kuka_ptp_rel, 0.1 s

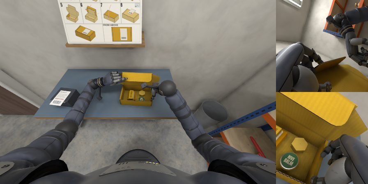R joints 23 16 -31 120 9 -97 44, 495 -92 930, 1 15 -99, 100 -7 -1, 29, tips 15 16 125, 15 77 126, 6 44 74, -10 40 66, -21 39 60. L joints 32 21 -20 64 138 -84 -128, 560 88 1006, 33 -93 -18, 48 33 -81, 24, tips 14 -21 124, 16 -76 125, 6 -43 73, -10 -41 65, -21 -39 58. Torso joints 729. Base. Head 0 52. Camera 121 1 1434, 62 0 -78, 0 -100 0

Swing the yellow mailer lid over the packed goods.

R: GRIP(38.2)
R: SET_thumb({thumb_x 0.0, thumb_y -1.2, thumb_z -0.6})
R: SET_index({index_x 0.4, index_y 1.1, index_z 0.1})
L: PTP_REL {A1 0.06, A2 0.00, A3 0.02, A4 -0.17, A5 0.02, A6 -0.11, A7 -0.04}
L: GRIP(0.4)
L: SET_thumb({thumb_x -0.7, thumb_y 9.1, thumb_z 1.4})
L: SET_index({index_x -1.4, index_y -8.5, index_z 1.7})
L: SET_middle({middle_x 0.0, middle_y -0.1, middle_z 0.9})
